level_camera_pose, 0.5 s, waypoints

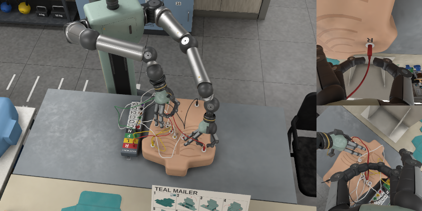R 40 1242 852, 32 83 -46, -78 -4 -62, 0, tips 0 -10 129, 23 77 145, 0 4 132, -23 78 145. L 211 1441 795, -11 85 -52, 98 1 -20, 16, tips 0 18 129, 23 -103 129, 0 -16 131, -23 -97 134. Base. Camera 1571, -2 81 59, 100 2 0
R510811463532583454422496438000t500500500i500500500m500500500r500500500 L553860449489585448598501480016t500500500i500500500m500500500r500500500 B500500500

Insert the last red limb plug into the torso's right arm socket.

R508823473526583450418491444000t500512491m500479484 L561842461489585448598501480022t500503500m500497500r500496497
